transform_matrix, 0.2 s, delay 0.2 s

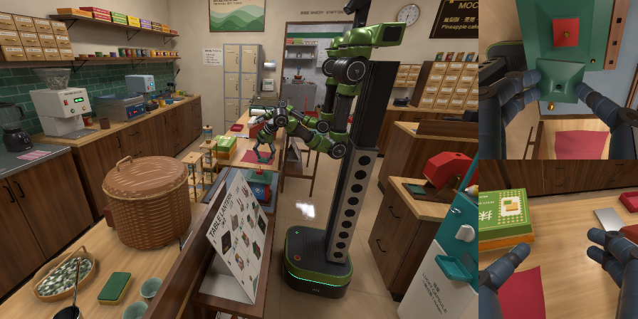R 572 -337 1139, 82 -24 -53, -20 -97 14, 65, tips 0 -42 145, 12 41 146, -12 41 146. L 435 292 1120, 0 -1 -100, 99 -14 0, 38, tips 0 27 145, 12 -28 146, -12 -28 147. Base. Camera 333 1384 1611, 19 -89 -42, -98 -22 1
right matrix: 0.544 -0.195 0.816 0.572 0.012 -0.971 -0.240 -0.337 0.839 0.140 -0.526 1.139; gripper: 0.065; thumb: 0.000 -0.042 0.145; index: 0.012 0.041 0.146; middle: -0.012 0.041 0.146
left matrix: 0.136 0.991 -0.005 0.435 0.991 -0.136 -0.010 0.292 -0.011 -0.004 -1.000 1.120; gripper: 0.038; thumb: 0.000 0.027 0.145; index: 0.012 -0.028 0.146; middle: -0.012 -0.028 0.147
base: 0.000 0.000 0.000

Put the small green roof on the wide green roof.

right matrix: 0.544 -0.196 0.816 0.572 0.011 -0.971 -0.240 -0.337 0.839 0.139 -0.526 1.139; gripper: 0.066
left matrix: 0.007 1.000 -0.007 0.446 1.000 -0.007 -0.002 0.345 -0.002 -0.007 -1.000 1.127; gripper: 0.023; thumb: 0.000 0.005 0.137; index: 0.012 -0.010 0.141; middle: -0.012 -0.010 0.141
